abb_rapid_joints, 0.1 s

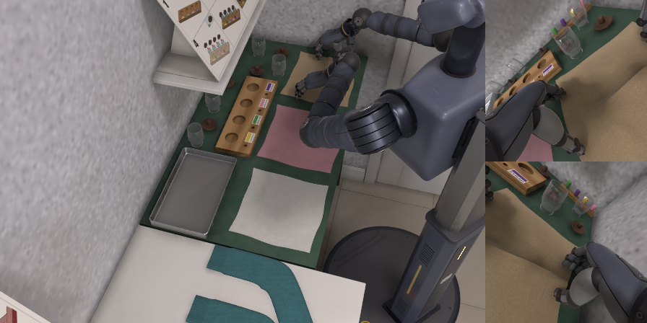R joints 53 25 -57 55 68 -47 -22, 687 -172 20, 1 1 -100, 78 62 1, 44, tips 14 18 124, 21 77 126, 4 76 126, -13 77 121, -28 78 109. L joints 41 -1 -63 75 -2 -99 92, 554 -10 19, 1 1 -100, -80 -60 -1, 96, tips 15 10 124, 21 -104 125, 4 -104 126, -13 -103 122, -28 -101 104. Torso joints 759. Base. Camera -475 883 1372, 54 -30 -79, -54 -84 -5
T_ROB_R: MoveAbsJ [53.4,25.2,-57.2,54.7,68.4,-46.5,-22.4], vmax, fine, tool0;
T_ROB_R: g_MoveTo 43.9;
T_ROB_R: Set_thumb [14.5,17.5,124.3];
T_ROB_R: Set_index [21.4,76.5,125.7];
T_ROB_R: Set_middle [3.8,76.2,125.7];
T_ROB_R: Set_ring [-12.9,76.7,121.3];
T_ROB_R: Set_little [-27.9,78.3,109.1];
T_ROB_L: MoveAbsJ [41.3,-1.1,-62.9,74.6,-2.3,-99.0,91.8], vmax, fine, tool0;
T_ROB_L: g_MoveTo 96.0;
T_ROB_L: Set_thumb [14.8,9.8,123.6];
T_ROB_L: Set_index [21.1,-103.6,124.9];
T_ROB_L: Set_middle [3.6,-103.6,125.7];
T_ROB_L: Set_ring [-12.8,-103.5,122.0];
T_ROB_L: Set_little [-27.7,-100.9,104.1];
Set_torso [758.6];
Set_base [0.0,0.0,0.0];

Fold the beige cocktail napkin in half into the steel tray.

T_ROB_R: MoveAbsJ [53.3,24.9,-57.1,54.1,68.6,-46.3,-23.0], vmax, fine, tool0;
T_ROB_R: Set_thumb [14.7,17.5,124.4];
T_ROB_R: Set_index [21.3,76.6,125.7];
T_ROB_R: Set_ring [-12.8,76.7,121.3];
T_ROB_R: Set_little [-27.9,78.4,109.0];
T_ROB_L: MoveAbsJ [41.3,-1.1,-62.9,74.5,-2.3,-98.9,91.8], vmax, fine, tool0;
T_ROB_L: g_MoveTo 95.6;
T_ROB_L: Set_thumb [15.0,9.0,124.3];
T_ROB_L: Set_middle [3.6,-103.8,125.6];
T_ROB_L: Set_ring [-12.7,-103.6,122.0];
T_ROB_L: Set_little [-27.9,-102.9,103.7];
